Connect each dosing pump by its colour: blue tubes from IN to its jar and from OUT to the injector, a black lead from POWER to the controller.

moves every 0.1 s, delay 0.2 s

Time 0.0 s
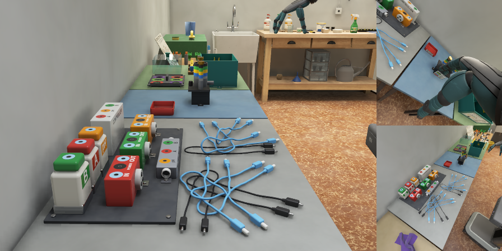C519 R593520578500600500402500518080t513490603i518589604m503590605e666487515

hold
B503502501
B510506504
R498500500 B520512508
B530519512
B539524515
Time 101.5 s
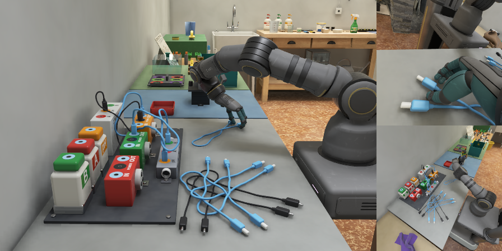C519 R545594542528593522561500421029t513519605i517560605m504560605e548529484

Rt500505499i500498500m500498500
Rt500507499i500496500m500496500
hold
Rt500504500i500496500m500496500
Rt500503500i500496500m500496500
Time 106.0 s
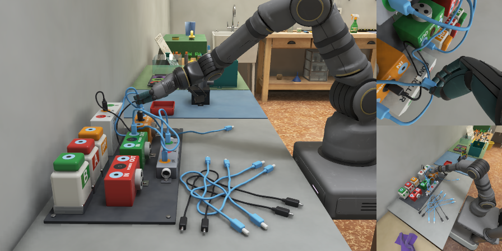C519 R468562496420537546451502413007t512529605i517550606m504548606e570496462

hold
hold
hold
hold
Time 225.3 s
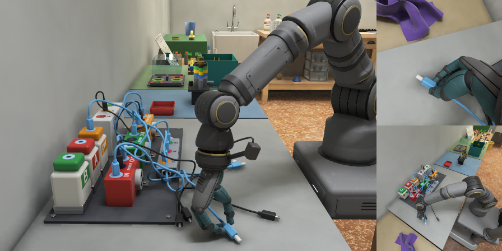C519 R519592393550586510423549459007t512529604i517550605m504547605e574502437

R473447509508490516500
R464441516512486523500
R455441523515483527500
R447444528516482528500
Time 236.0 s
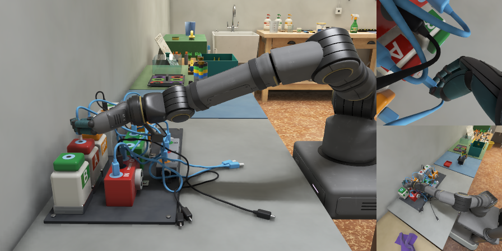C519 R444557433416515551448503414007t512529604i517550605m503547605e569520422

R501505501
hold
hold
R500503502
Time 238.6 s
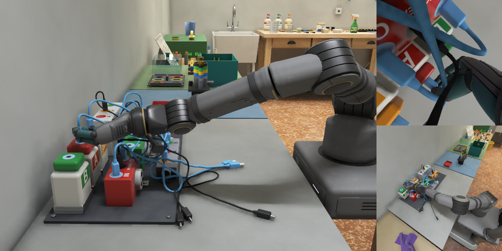C519 R444562433415513551449502414006t509530604i513550605m502547604e569524420

R497498502
hold
hold
hold
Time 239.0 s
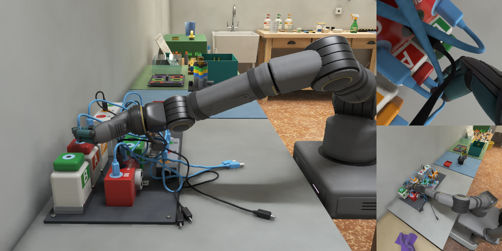C519 R444562433416515552448503414006t510529604i513550605m503546604e569523421

Ri503481492
Rt504519492i503486494m501497498
Rt503505498i503497498m501505500
Rt502494500i502506500m500510501
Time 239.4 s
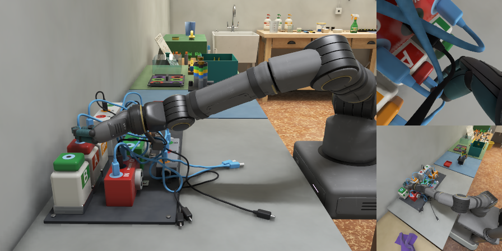C519 R444562433416515551448503414006t511529604i516550606m503546604e569522421

Rt501493500i501507500m500511501
Rt501492501i501507500
Rt500495501i500503500m500503500
Rt500499500
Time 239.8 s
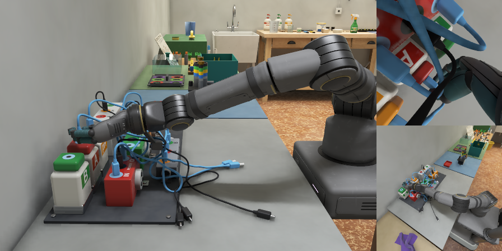C519 R443562433416516552448503414021t513523604i518556605m503556605e568523421

Rt500501500
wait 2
R505498498t500497500i500503500m500503500
R511496494
R519492489
R526489485499500499500
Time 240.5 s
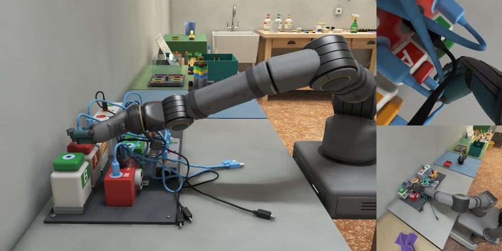C519 R444562433416516551448503414025t513521604i518558605m503558605e569522421

R531487484495500493500
R535486484490501485500
R539488486485501476500
R545491486482501470500
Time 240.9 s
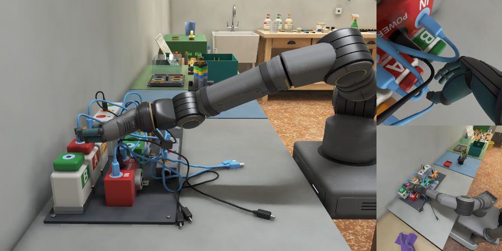C519 R452559428416519551449503414028t512519604i518560605m503560605e577514420

R550493487481500469500
R554494486481500470500
R557496486482500472500
R560498486483500473500
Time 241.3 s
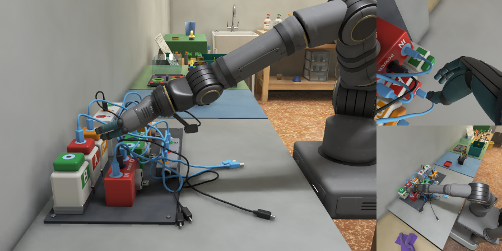C519 R466558424428552546448503415029t512519604i518560605m503560605e583496439

R565501485483499473500
R570505484483499472500
R573510484483499472500
R574514484483500471500
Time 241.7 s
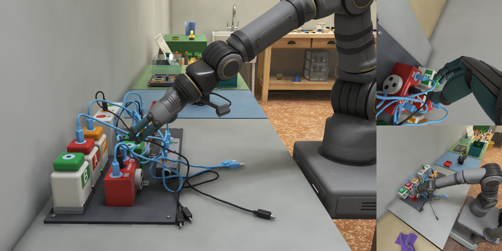C519 R485560420447578534449502414029t512519604i518560605m503560605e588488456

R573518485482500470500
R572522485481500469500
R569527486480500467500
R564530487479501466500
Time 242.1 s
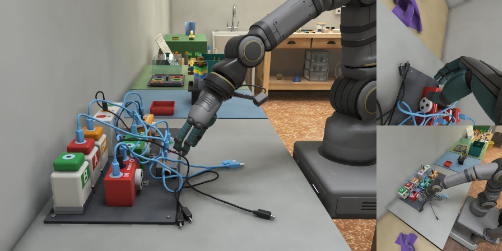C519 R509564414473595518449502414029t512519604i518560605m503560605e597485462

R555533490478501465500
R544535492478501465500
R531535494480501470500
R520533496484501476500
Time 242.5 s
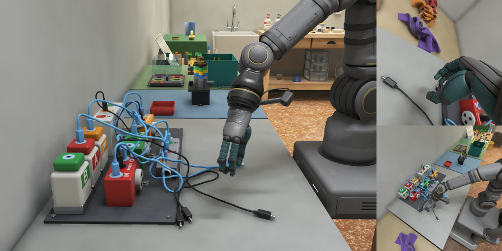C519 R530574410508600497450502414029t512519604i518560605m503560605e596485462

R511524498489501485500
hold
hold
hold
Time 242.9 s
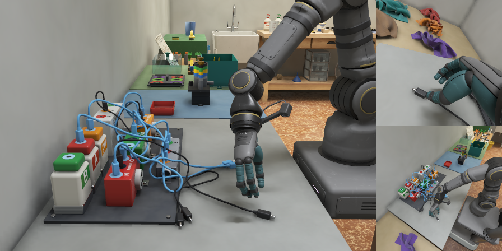C519 R537583408532593481449500414029t512519604i518560605m503560605e586488461

hold
hold
R501510501503497503500
R503519502505494506500e493503493
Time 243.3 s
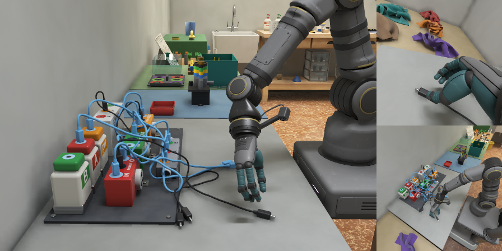C519 R537584408533592480449500414029t512519604i518560605m503560605e586488461

R503525502505494506500
R501525502
R500520501501498502500
R499515501
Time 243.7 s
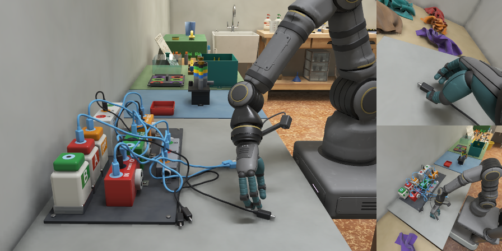C519 R538591408529595486453501412029t512519604i518560605m503560605e583489459

hold
hold
hold
hold
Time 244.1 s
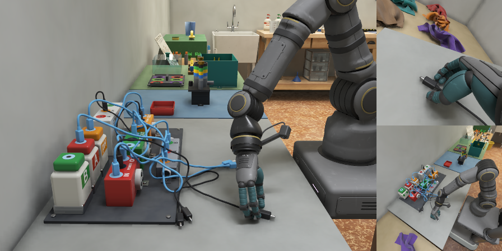C519 R538594408529595486454501411028t512519604i518560605m503560605e580491458

Rt500503500i500498500m500498500
Rt500506500i500495500m500496500
hold
Rt500505500i500495500m500496500
Rt500504500i500495500m500496500
Rt500504500i500495500m500496500
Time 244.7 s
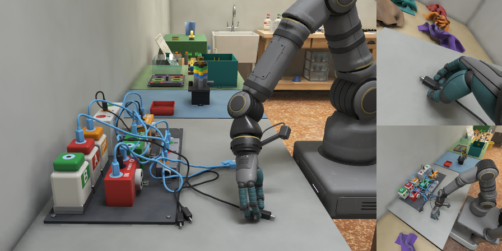C519 R538594408529595486454501411020t513524604i518556605m503557605e580491458

Rt500504500i500495500m500496500
Rt500504500i500495500m500496500
Rt500499500i500499500m500496501
Rm500496501
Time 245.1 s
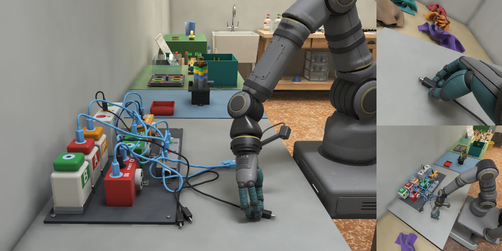C519 R538594408529595486454501411012t513527605i518551606m503552605e580491458

Ri500500499m500495500
Rm500494500
Rm500494500
Rt500505499i500497500m500500499
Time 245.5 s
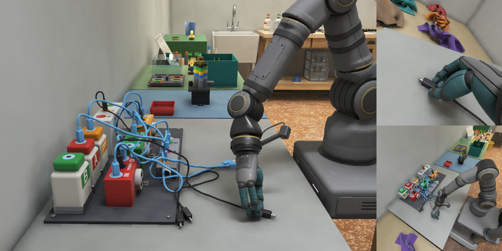C519 R538594408529595486454501411011t513526605i518551605m503547606e580491458

R500501501t501512497i500494499m500499499
Rt501517495i500491497m500498498
R500499501t501514495
R499492501t501515495i499490497m501495498
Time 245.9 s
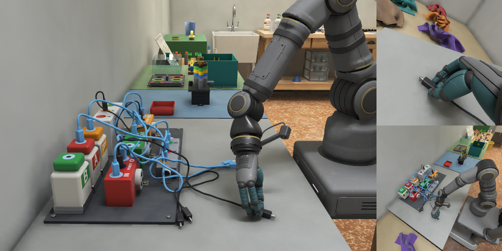C519 R538594408529595486454501411008t513527605i518550605m503546605e580491458

R497482502500500501500t501516495i499490497
R493467506502500503500t501511497i499493498m500496498
R488455510505500507500m500496498
R483448515509500516500i499492497
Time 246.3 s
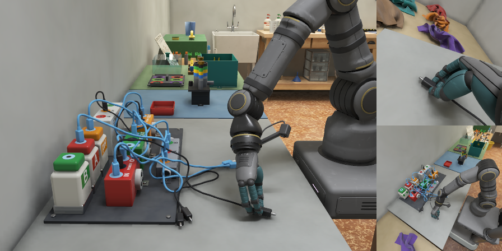C519 R537592409528595486454500411007t513528604i518550606m504546606e583489459

R479447519512500525500
R476450523513500533500
R472453526513500537500t501512496
R465454530514502536500
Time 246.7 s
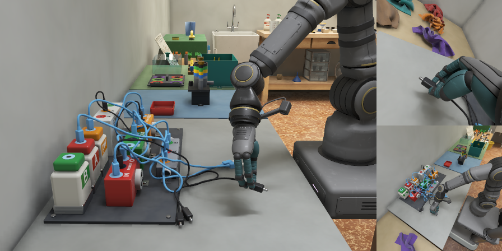C519 R532577413511599495454501411007t513528605i517550606m504546605e598485463

R459455535515505534500
R452457540515508530500
R448459543514510527500t501513496i500491497m500495498
R445463545512511523500t501515495
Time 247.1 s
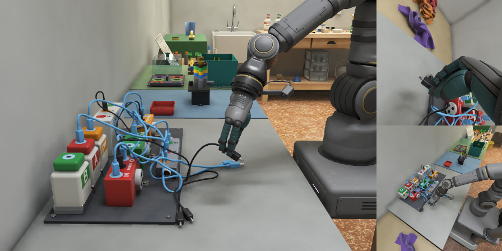C519 R520563423474596510453496412007t513528604i517550605m504546605e609484467

R442467546512512521500t501516494i500489496m500494497
R441473548511511519500
R440477549511511518500
R439481550511510517500
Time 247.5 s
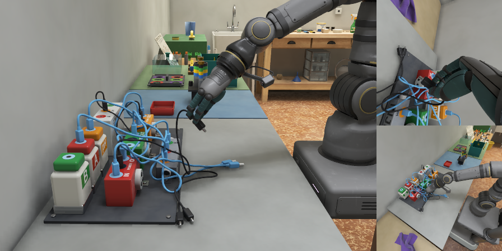C519 R502551437453584527444495417007t513528604i518549605m503546605e607484466

R438485550511509517500
R437489550512508516500
R437493551512506516500
R437498552513504516500
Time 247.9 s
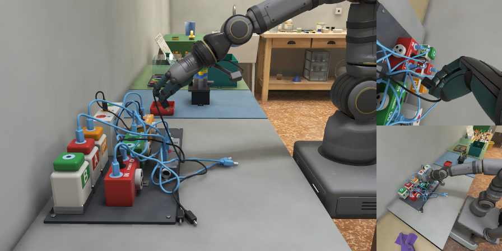C519 R483545452443571541436493423007t513528604i519549605m503546605e596485465

R437504553514502515500e448518509
R438511552514498514500e446523517
R440517549515494513500e447528526
R448523543514490510500
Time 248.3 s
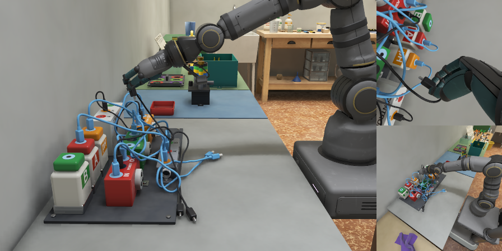C519 R463543468435554552434493425007t513528604i519549605m503546605e581490468

R459527536512487508500
R471529527509488506500
R482528519506490504500
R490521511t501514496i498491497m501495498
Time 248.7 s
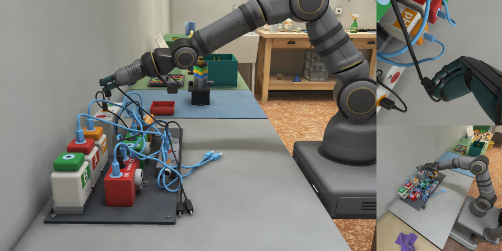C519 R447550481424539552443498418007t513528604i519549605m503546605e568499479

Rt501512497i499493498
R498505502501499501500i499493497m500496498
Ri499492497
Rm500495498
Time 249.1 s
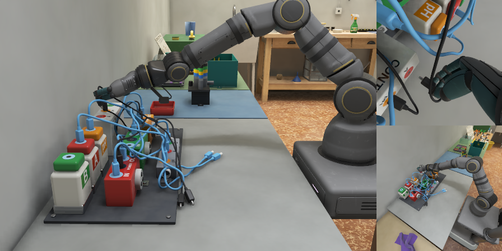C519 R444555484420535548448500414007t513528605i518550606m504546606e565503483

hold
hold
R500503500502500503500
R500506500504500506500
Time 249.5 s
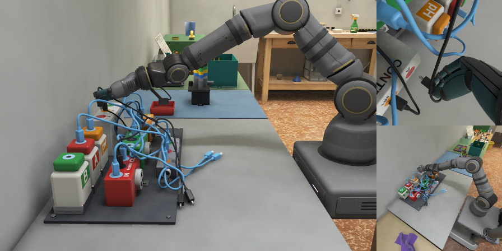C519 R444556484420534549448500414007t513528605i517550605m503546606e564503483

R500509499506500508500
R500510500507501508500
R500510500506501506500
R500509501
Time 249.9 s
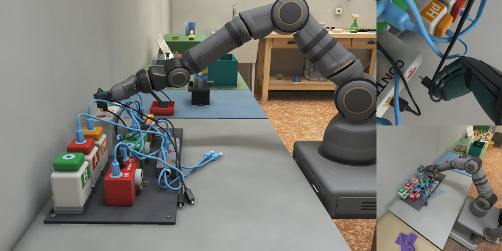C519 R443558484418528550448501414007t513528605i517550605m503545606e563503480

R500509501
R500511501
R500510500
R501510501
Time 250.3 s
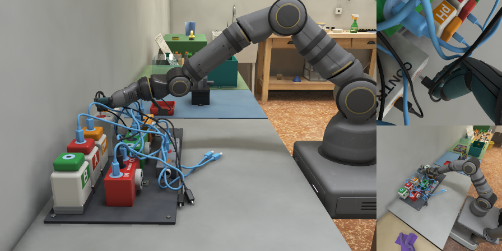C519 R443560484417522552448502415007t513528605i517550605m503545606e561505479

R501513502t501513496i500491497
R501516503t502515495i500490497
R501519504t502516494i500489496m500494497
R500521505t503517494
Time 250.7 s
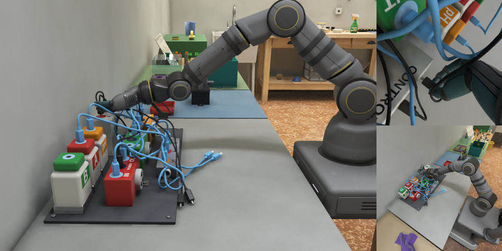C519 R444562484417522551448502415007t512528605i517550605m503546606e560506479

R501520505
R502514504
R501506503
R499498501
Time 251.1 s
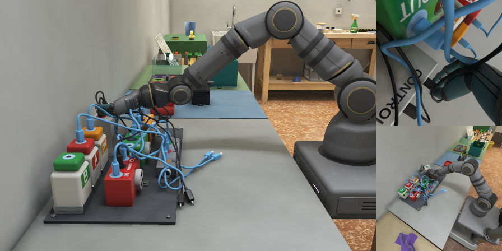C519 R444564484416520551448501415007t510529604i517550606m502547606e559507479

R498495500
R498494500
hold
Rt502514496i499489497
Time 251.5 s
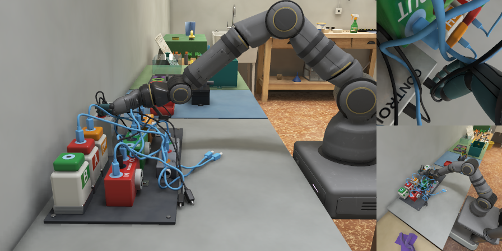C519 R444564484417522551448502415007t511529604i518550606m502547606e560506479

Rt502512496i499491497m501495498
Rt501514495i499490496m501494497
Rt502516495i499489496
Rt501517494i499488496m501493497
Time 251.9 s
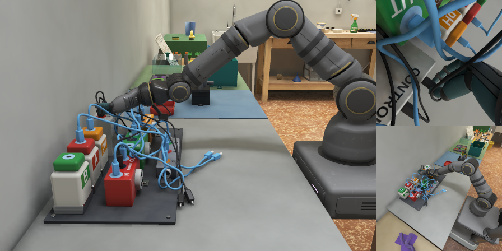C519 R444563484417523552448502415007t513528605i518550606m503546606e561505478

Rm501494497
Rt501511496i500493497m500498498
Rt500501499i500501499m500505500
Rt500495500i500506500m500510500
Rt499494500i500507500m500511500
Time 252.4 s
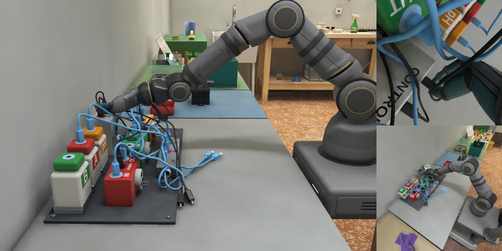C519 R443563484417523552448502415007t513528605i518550606m504546605e561505478

Rt499493500i500506500m500507500
Rt499496500i500504499
Ri500503499
Rt500499500
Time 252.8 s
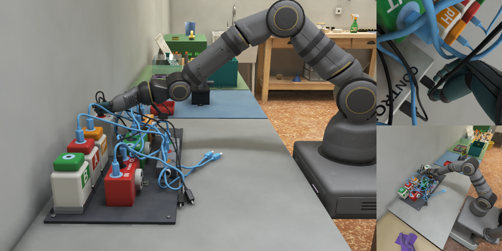C519 R443562484417522551448502415022t513522604i518557606m504557605e561505478

Ri500501500
Ri500499500
Ri500498501
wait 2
Ri500499500
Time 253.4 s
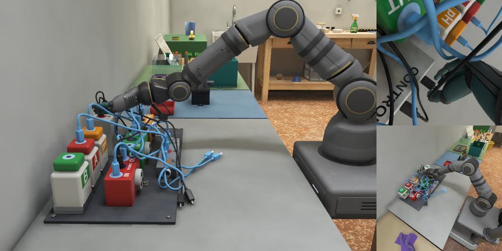C519 R443563484417522552448502415023t512522604i518558605m504557605e561505478

R501500500t500496500i500502500m500503500
R505498498t501495500i500503500
R511495494m500503500
R519491489t501496500
R526488484499500500500
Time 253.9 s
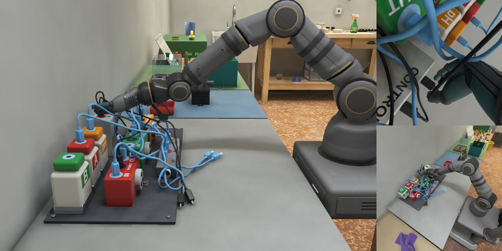C519 R444563484417522552448502415028t512519604i518559606m503559605e561504478

R535485475492502497500t500499500
R542484466483504493500t500501500
R549487456475505489500t500502500i500501499
R554493449472504487500
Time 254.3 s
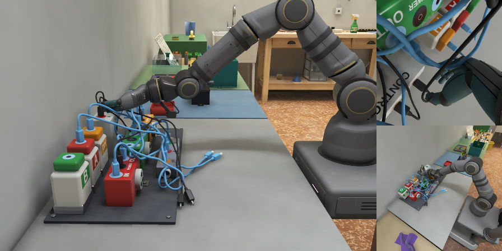C519 R452559478418525551447500415031t513516604i518560606m503560605e569497474

R556500444472503486500
R557506442474502486500i500500501
R557510441475500486500
R556514442477499485500i500499500
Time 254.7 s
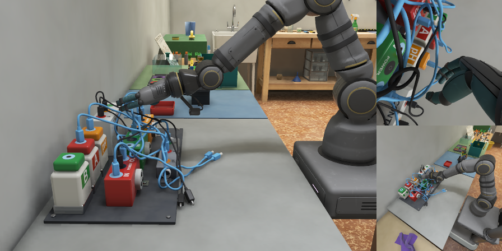C519 R469558463425549544442483420030t513518604i518561605m503560605e583489469

R555517442478499484500
R554521442478499483500
R552525443478500481500
R550529446478502479500
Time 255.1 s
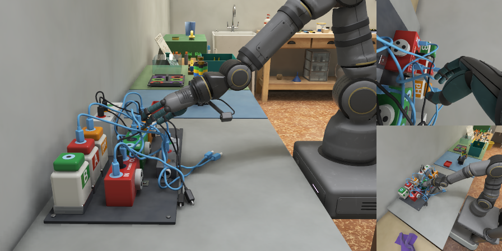C519 R487562444434569529439473425029t513518604i518560605m503560605e593486466

R543532453478506477500
R534534461479510476500
R522536472482512477500
R511536483486511480500
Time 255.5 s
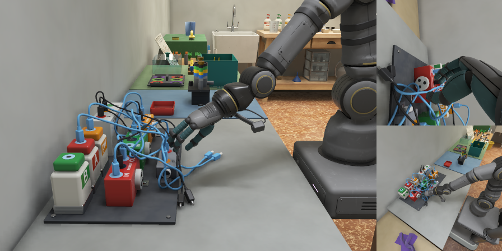C519 R502572427452587512431471434029t513518604i518560605m503560605e595486464

R504527492491508486500
hold
hold
hold
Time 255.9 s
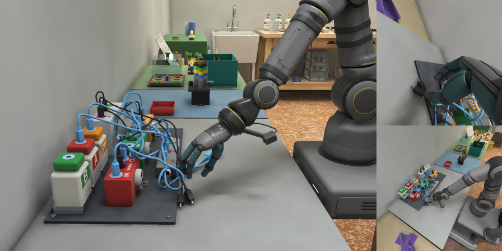C519 R507582421471596503419477446029t513518604i518560605m503560605e588487463

hold
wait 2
R495508503504499503500
R492517505508498506500
R489522507508498506500
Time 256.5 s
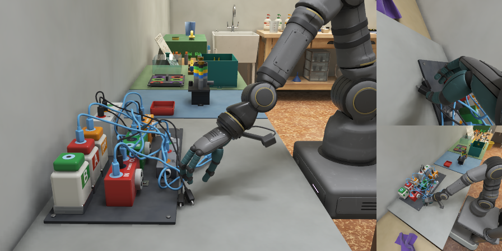C519 R507583421473596503418478447029t513518604i518560605m503560605e587488463

R489521508
R491517507
R494513505
R496508503
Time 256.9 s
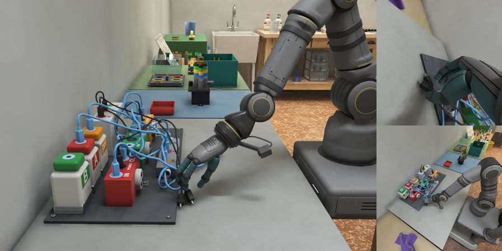C519 R504589423468594509420478444029t513518604i518560605m503560605e580490462

hold
hold
hold
hold
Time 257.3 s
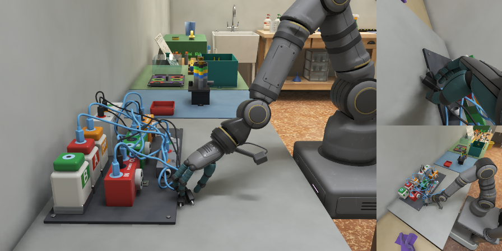C519 R503592424467594509420478444029t513518604i518560605m503560605e578491462

Rt500502500i500499500m500497500
Rt500504500i500496500m500495500
Rm500495500
Rt499504500i500496500m500495500
